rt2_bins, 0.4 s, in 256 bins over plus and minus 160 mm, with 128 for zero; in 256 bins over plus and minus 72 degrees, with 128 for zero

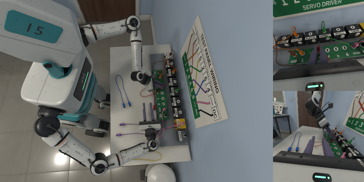R 481 4 125, -22 96 -17, 98 22 0, 33. L 568 176 77, 69 16 -70, 22 -98 0, 11. Base. Camera 446 -267 1069, -5 35 -93, 99 16 1

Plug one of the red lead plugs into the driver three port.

0 128 128 128 128 128 128 189 128 128 123 128 128 128 255 128 128 128
